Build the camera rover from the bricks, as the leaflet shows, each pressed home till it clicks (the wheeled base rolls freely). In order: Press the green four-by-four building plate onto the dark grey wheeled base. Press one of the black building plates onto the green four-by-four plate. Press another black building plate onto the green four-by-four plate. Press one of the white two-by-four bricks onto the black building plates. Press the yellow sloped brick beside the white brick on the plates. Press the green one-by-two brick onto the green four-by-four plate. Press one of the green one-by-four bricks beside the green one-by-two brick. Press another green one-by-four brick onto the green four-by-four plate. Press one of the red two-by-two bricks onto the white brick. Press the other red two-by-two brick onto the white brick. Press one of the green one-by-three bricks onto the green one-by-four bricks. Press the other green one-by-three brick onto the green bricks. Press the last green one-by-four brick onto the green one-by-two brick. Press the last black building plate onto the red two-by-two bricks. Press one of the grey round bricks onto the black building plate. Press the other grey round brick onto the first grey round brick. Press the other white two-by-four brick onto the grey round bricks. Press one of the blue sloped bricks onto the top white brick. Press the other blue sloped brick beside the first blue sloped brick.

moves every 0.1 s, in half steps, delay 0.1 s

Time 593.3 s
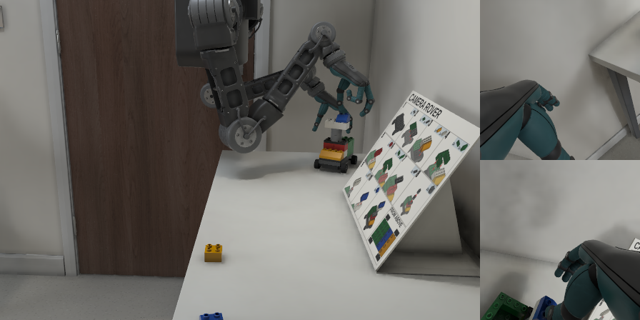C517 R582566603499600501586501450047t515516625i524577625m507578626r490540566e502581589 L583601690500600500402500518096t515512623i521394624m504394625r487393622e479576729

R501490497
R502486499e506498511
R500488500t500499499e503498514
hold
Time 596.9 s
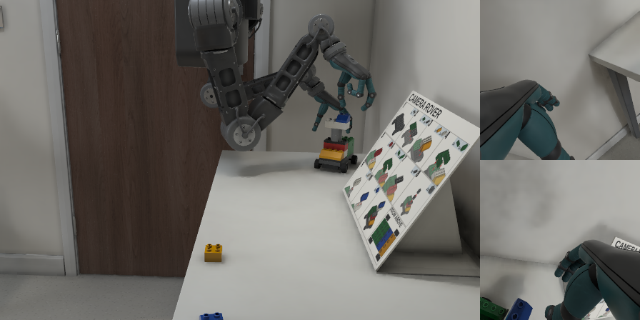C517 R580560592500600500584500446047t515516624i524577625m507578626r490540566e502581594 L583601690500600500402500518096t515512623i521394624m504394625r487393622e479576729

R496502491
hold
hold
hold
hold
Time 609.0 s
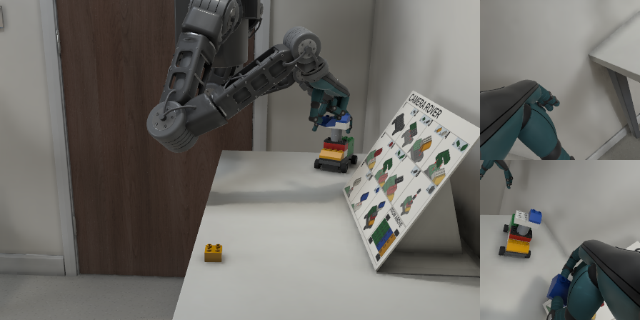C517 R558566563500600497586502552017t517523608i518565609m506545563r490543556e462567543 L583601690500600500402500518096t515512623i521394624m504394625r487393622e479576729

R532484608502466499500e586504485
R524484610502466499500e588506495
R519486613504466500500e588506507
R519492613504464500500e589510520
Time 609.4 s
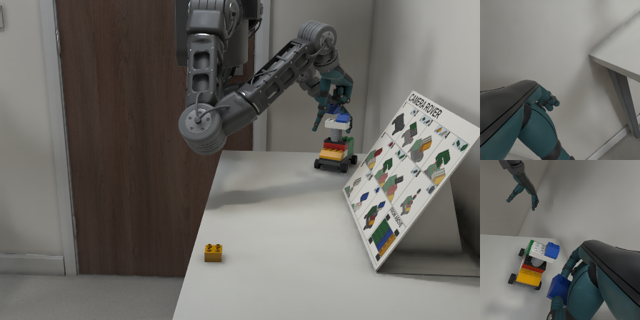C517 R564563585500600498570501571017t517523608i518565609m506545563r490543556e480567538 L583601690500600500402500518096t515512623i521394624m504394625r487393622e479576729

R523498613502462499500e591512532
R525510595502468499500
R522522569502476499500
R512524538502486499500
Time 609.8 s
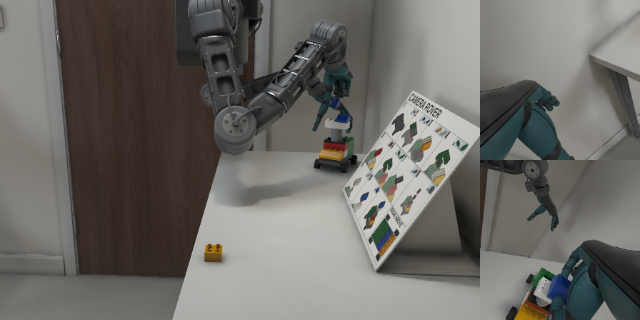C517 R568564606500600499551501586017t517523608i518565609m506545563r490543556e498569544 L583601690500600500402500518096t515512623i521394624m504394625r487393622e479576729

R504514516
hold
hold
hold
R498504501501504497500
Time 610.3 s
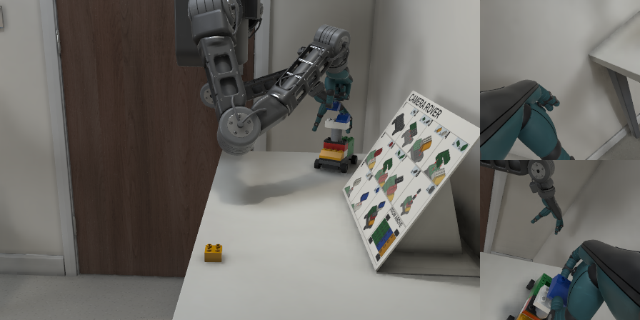C517 R569567610500600499548500588017t517523608i518565609m506545563r490543556e501570546 L583601690500600500402500518096t515512623i521394624m504394625r487393622e479576729

R496506501500508494500
R494508502499508492500
R497510503499508492500
R499520503
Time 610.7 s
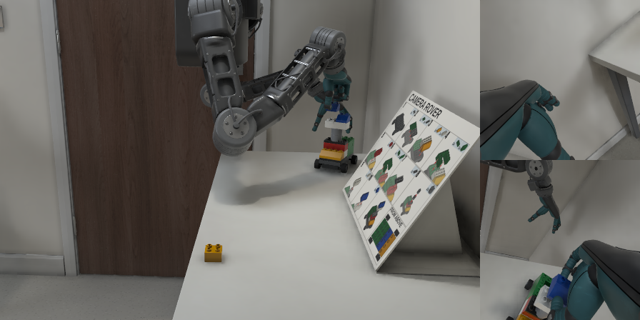C517 R569568610504600499551498586017t517523608i518565609m506545563r490543556e497571546 L583601690500600500402500518096t515512623i521394624m504394625r487393622e479576729

R500528500499502498500
R502526499
R502516499
R502510499
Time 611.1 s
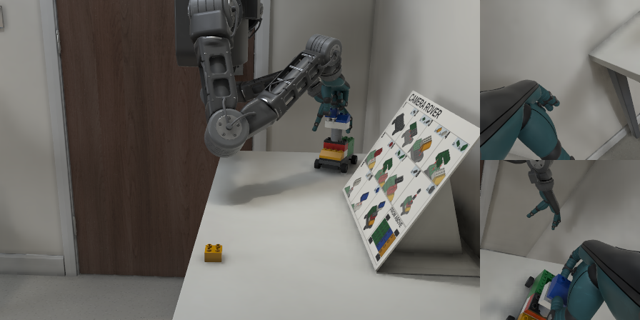C517 R569572610506600499553498585017t517523608i518565609m506545563r490543556e493571546 L583601690500600500402500518096t515512623i521394624m504394625r487393622e479576729

R502508499
R500506500
hold
hold
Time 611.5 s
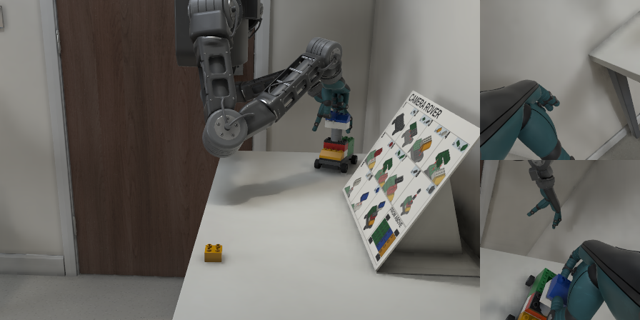C517 R569574610506600499553498585017t517523607i518565609m506545563r490543556e492571546 L583601690500600500402500518096t515512623i521394624m504394625r487393622e479576729

Rt499503499i500494498
Rt500501499i500498499
R499502498t500499500i500501500
Rt500496500i500503500
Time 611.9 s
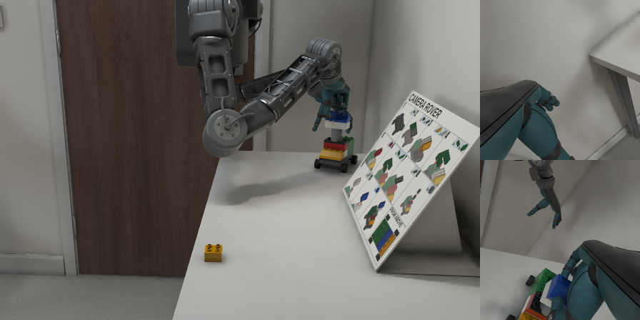C517 R569574610506600499553498585017t516523608i518565609m506545563r490543556e492571546 L583601690500600500402500518096t515512623i521394624m504394625r487393622e479576729

R500500500t500494500i500505500
Rt499492500i499512499m500499505r500498504
Rt499497499i498509499m500499506r500499505
Rt500500499m500500506r500499505
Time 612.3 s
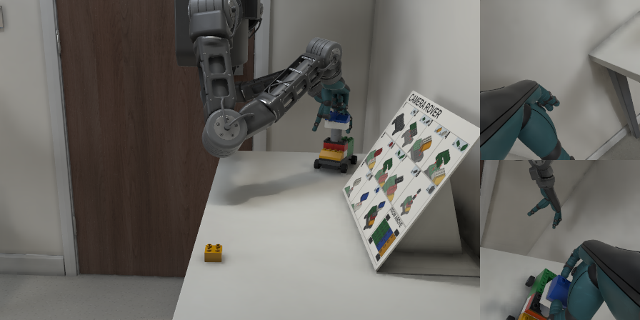C517 R569574610506600499553498585026t516517608i518571608m506545564r490543557e492571545 L583601690500600500402500518096t515512623i521394624m504394625r487393622e479576729

Rm500500506r500499505
Rm500500505r500499505
R500498500m500499504r500499504
R502492499
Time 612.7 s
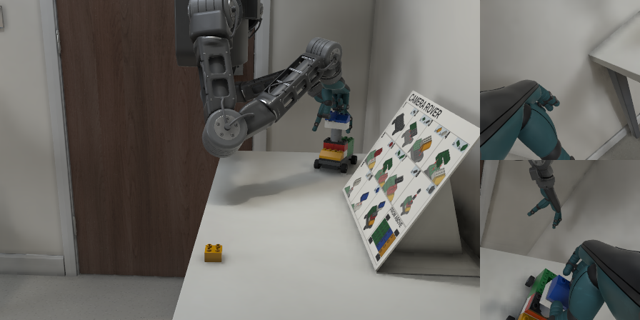C517 R569574610506600499553498585029t516517607i516577608m506544572r490541564e492571545 L583601690500600500402500518096t515512623i521394624m504394625r487393622e479576729

R502482499m500500501
R502470499501500504500
R500466500502500506500
R502476499
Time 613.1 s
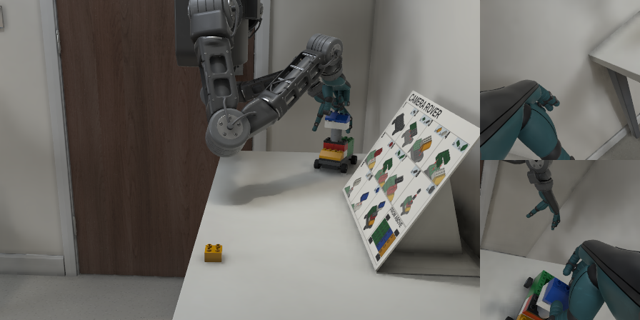C517 R569571610505600499553498585028t516517607i516577608m506543574r490540566e495571545 L583601690500600500402500518096t515512623i521394624m504394625r487393622e479576729

R500490500499500503500
hold
hold
R502500499500492500500t500505500i500495500
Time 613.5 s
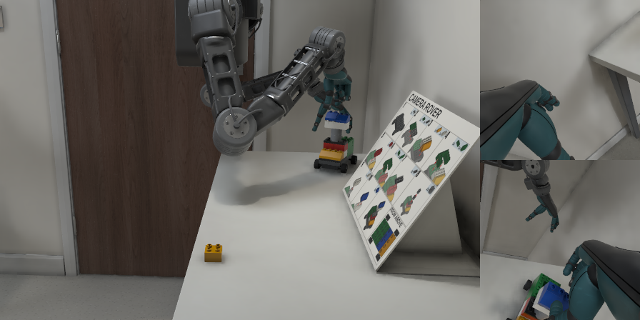C517 R569567610503600499553499585028t516517607i516577608m506544574r490540566e498570546 L583601690500600500402500518096t515512623i521394624m504394625r487393622e479576729

R502500499500482500500e510500503
R503498497501472502500i501495500
R504498499501466502500t501502500i501496500
R504498499501464502500
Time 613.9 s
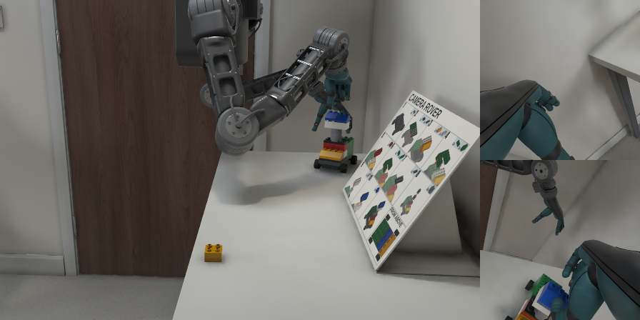C517 R569567610503600500543499590022t516521607i517572608m506544574r490540566e500570546 L583601690500600500402500518096t515512623i521394624m504394625r487393622e479576729

R502498499501464502500t500501500i500498500
R502498499501464502500
R504498499501462502500t500503499i500496499m500500499r500500499
R504498499501462502500t501502500i499500500m500500501r500500501e534480489
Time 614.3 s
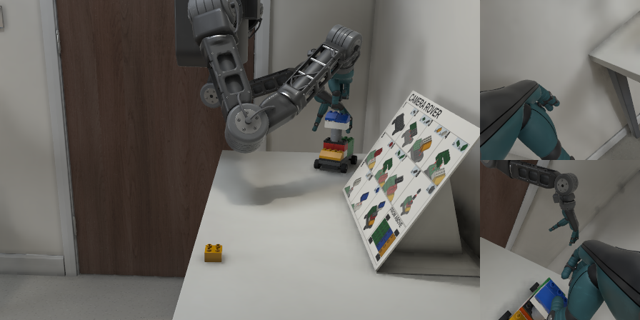C517 R570567610501600500518499598019t517523607i517569608m506544574r490540566e506568545 L583601690500600500402500518096t515512623i521394624m504394625r487393622e479576729

R504500499501462502500t501503499i501497499m500500499r500500499e535470478
R504500499501464502500t500500501i500502500m500500501r500500501e533466475
R504500499501464502500e534464477
R502500499501464502500t500499500e535464480
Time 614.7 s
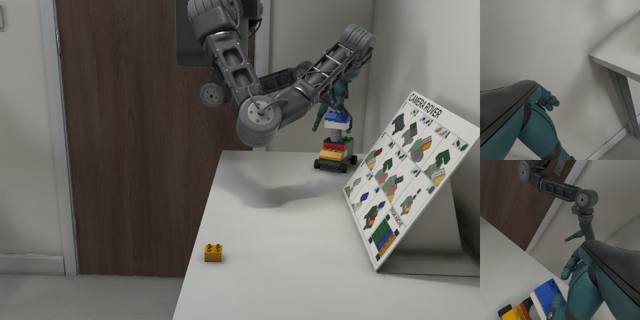C517 R571567610500600501490499600015t517526606i518567607m506544574r490540566e513562542 L583601690500600500402500518096t515512623i521394624m504394625r487393622e479576729

R504500499501462502500e534464483
R504500499501462502500e534466487
R503500497503464501500e534466489
R502500499503464501500e533468492
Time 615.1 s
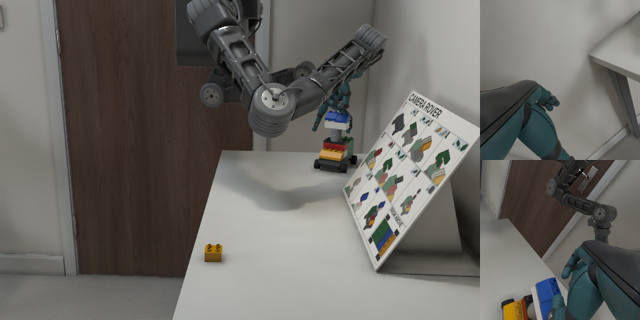C517 R571567609499600501464499593017t517525606i517569607m506544575r490540567e521555538 L583601690500600500402500518096t515512623i521394624m504394625r487393622e479576729

R502500499501464502500e535466496
R504500499501462502500e533466498
R504500499503462501500e532466501
R504500499503464501500e532466501
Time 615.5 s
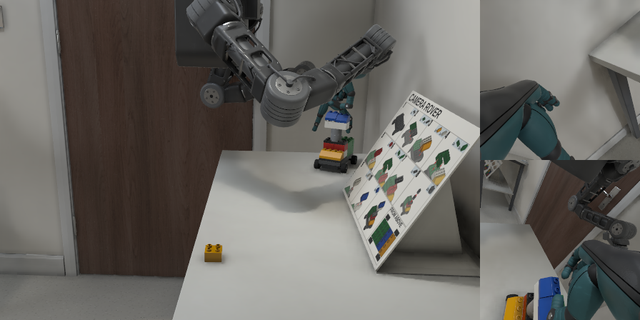C517 R572567609497600501440497580017t517525606i517569607m506544575r490540567e527548537 L583601690500600500402500518096t515512623i521394624m504394625r487393622e479576729

R502500499503464501500e533466503
R504500499503464501500e532468505
R504500499503464501500e531468508
R502500499501470502500e524474506
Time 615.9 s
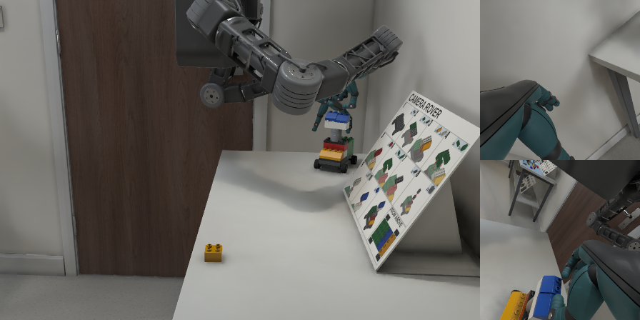C517 R572567609496600503421496561017t517525606i517569607m506544575r490540567e534541537 L583601690500600500402500518096t515512623i521394624m504394625r487393622e479576729

R502502499500478500500
R502508499e508486499
R500518500500496500500e502486493
R497526497e498486488
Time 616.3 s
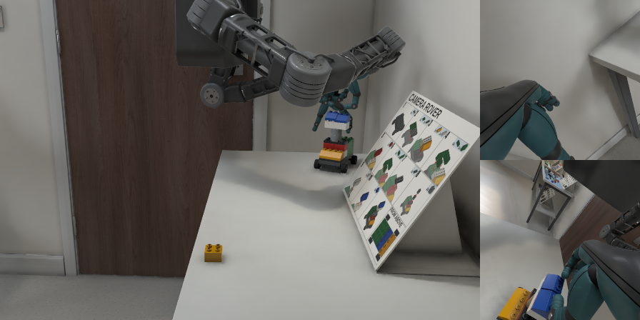C517 R573567609496600502412495547017t517525606i517569607m506544575r490540567e538537538 L583601690500600500402500518096t515512623i521394624m504394625r487393622e479576729

R493532498e494488485
R493528498e494494489
R489532500e492506495
R487534500i499500501e490512497
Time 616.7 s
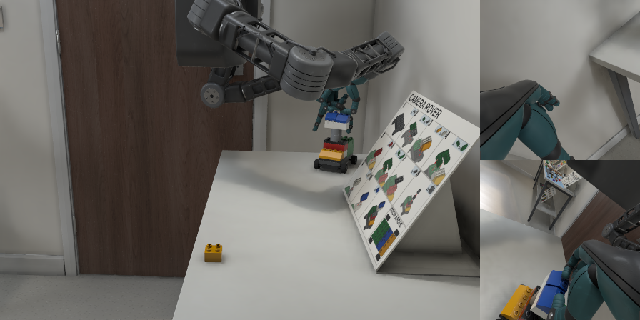C517 R573571608496600502412496547015t517526604i517569607m506544575r490540567e538533536 L584601690501600500402501518096t515512623i521394624m504394625r487393622e479576729

R485536501t500498504i499500502e491514499
R485536501t500497505i499500503e490514497
Rt500496506
R486538503
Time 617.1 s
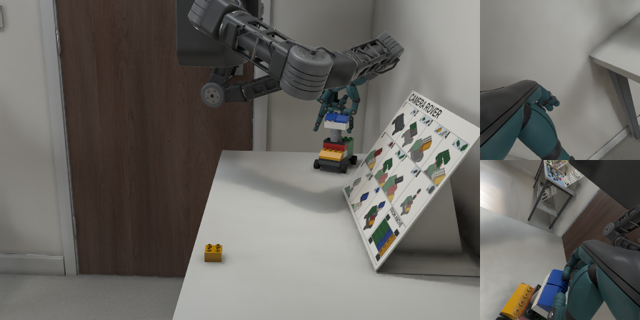C517 R573571608497600503412496547014t516527603i517569606m506544575r490540567e537533536 L584601689501600500402501518096t515512623i521394624m504394625r487393622e479576729

R485536506t502495508i499501503
R487528505t503494508
R489518506t504494508i500502502
R493512505t504493508i499503501
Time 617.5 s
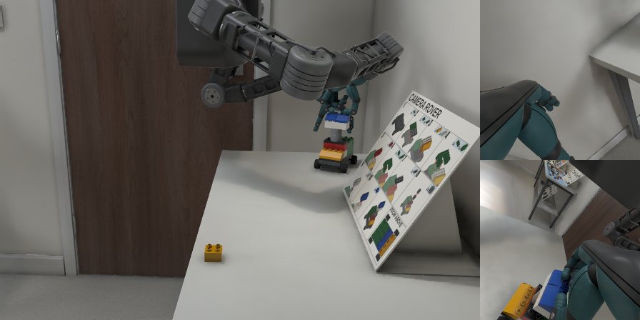C517 R573571608498600502412497547014t515527603i517567608m506544575r490540567e537533535 L584601690501600500402501518096t515512623i521394624m504394625r487393622e479576729

R498506505t505494507
R499502503t504494506
R501498502t505495505
R500492500i500501500e504490499
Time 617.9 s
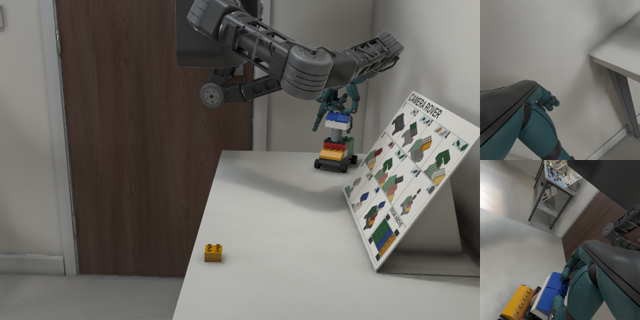C517 R573570609497600502412496547017t516524608i517569609m506544575r490540567e538533536 L583601690500600500402500518096t515512623i521394624m504394625r487393622e479576729

R500488500t503496502i500501499e505482496
R502490499t500498500i500499499
Rt497503497i500499499
Rt496504495
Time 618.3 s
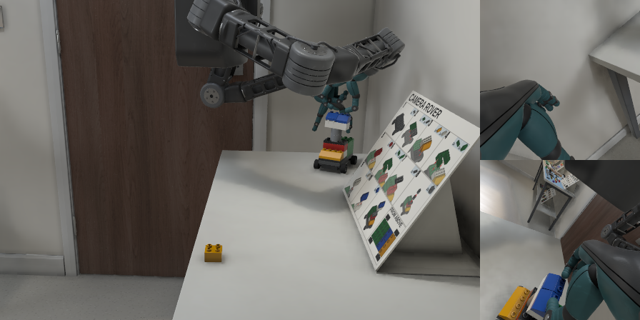C517 R573568609496600502412495547022t521520611i517570608m506544575r490540567e539531536 L583601690500600500402500518096t515512623i521394624m504394625r487393622e479576729

R498500501t497504496
R498498501t499502498
R493490503
R488480507499500498500
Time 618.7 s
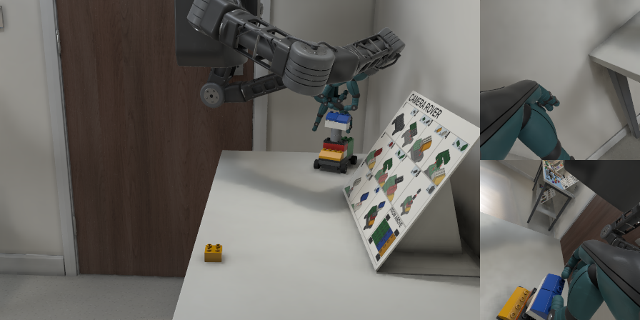C517 R573568609495600502412495547017t517524607i517570608m506544575r490540567e539531536 L583601690500600500402500518096t515512623i521394624m504394625r487393622e479576729

R480478510499500496500
R476484511
R481492507
hold
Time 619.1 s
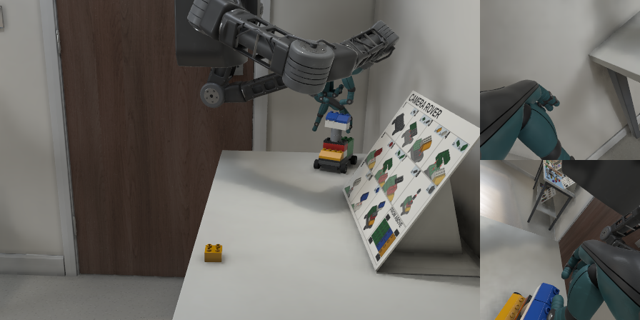C517 R569564611497600501412497547017t517525607i517570608m506544575r490540567e539530535 L583601690500600500402500518096t515512623i521394624m504394625r487393622e479576729

hold
hold
Rt500500501i500501502
Rt501495508i500508510m499501511
Rt502481516i502522516m499514534
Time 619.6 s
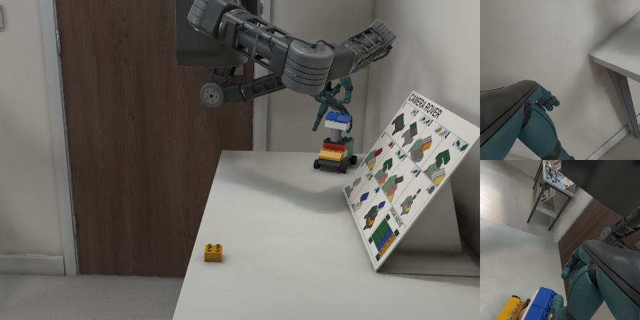C517 R568564611497600502412497547018t517524607i517570610m506543575r490540567e538530535 L583601690500600500402500518096t515512623i521394624m504394625r487393622e479576729

Rt499470515i502530513m499537546
Rt498470507i505525505m501557536
Rt499482501i503510500m501542516
Rt499493499i505504499m501525501
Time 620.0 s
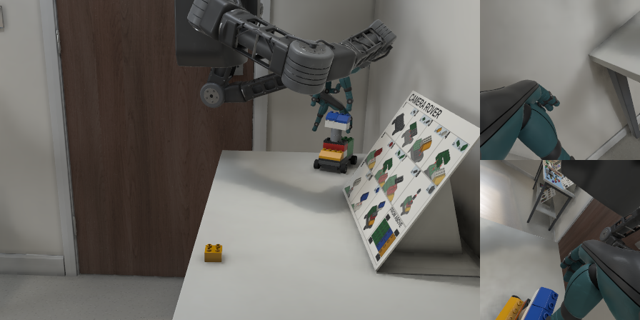C517 R568564611497600502412497547089t516493624i520604625m505589625r490540567e538530535 L583601690500600500402500518096t515512623i521394624m504394625r487393622e479576729

Rt499497500m501512500
hold
R498500501499500498500t499510501i500493501m500491500
R491500505t500514501i500484501
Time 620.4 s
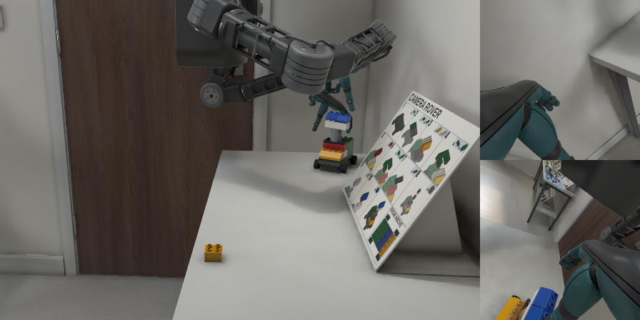C517 R568564611497600502412497547096t515488623i524605624m507606626r490540567e538530535 L583601690500600500402500518096t515512623i521394624m504394625r487393622e479576729

R482498509499500496500t500514501i500485501m500489500
R474500512i500488500m500488500
R474500512499500496500t500509500i500488500m500488500
R484502508t500505499i500489500m500488500
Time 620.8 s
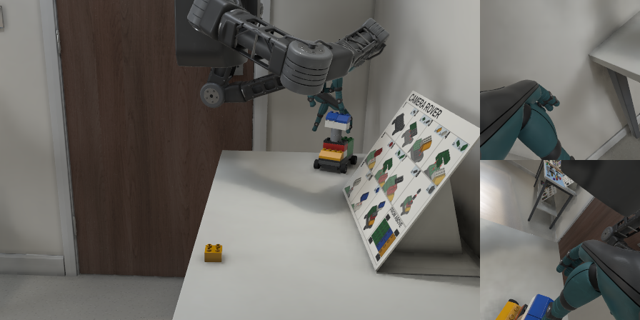C517 R564564613499600501412499547068t515504627i524587625m506588625r490540567e538530534 L583601690500600500402500518096t515512623i521394624m504394625r487393622e479576729

R491502504t500501498i500495500m500495500
R496502501t500508499i500497500m500495500
Rt500503500i500498500m500498500r500500499
Rt500514499i499491499m500492498r500500497
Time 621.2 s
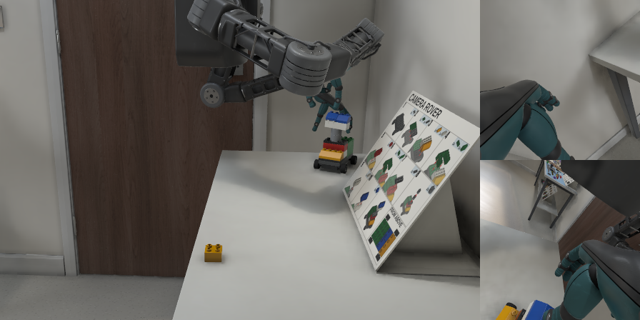C517 R562564614500600500412500547053t515511624i524578625m506579625r490540567e537530534 L583601690500600500402500518096t515512623i521394624m504394625r487393622e479576729

Rt500502500i500499500m500499500r500500499
R500502500t500515498i500494499m500493499r500500499
R502506499t500498500i500504500m500502501r500500502
R504510499
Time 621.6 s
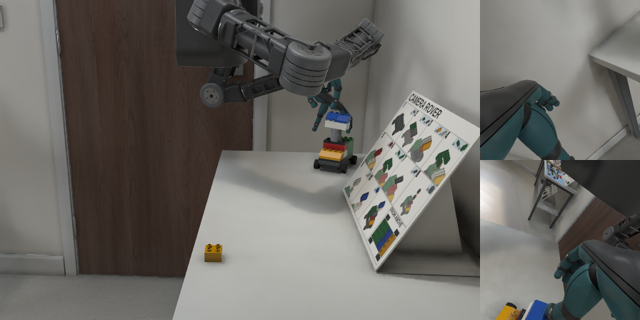C517 R562564614500600500412500547036t515522624i524573625m506573625r490540565e537531534 L583601690500600500402500518096t515512623i521394624m504394625r487393622e479576729

R501514497m500504501r500500501
R497518499
R496520500
R496520500
